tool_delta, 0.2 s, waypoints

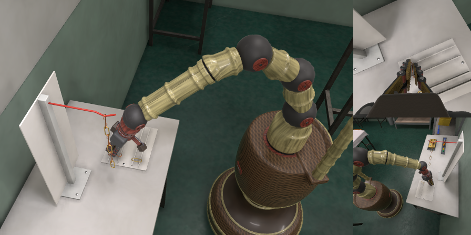R -176 1096 747, -35 92 16, 52 5 85, 8. Base. Camera 1138, 5 76 64, 100 -6 0

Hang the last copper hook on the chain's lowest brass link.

R497501506501501497501 B500500500
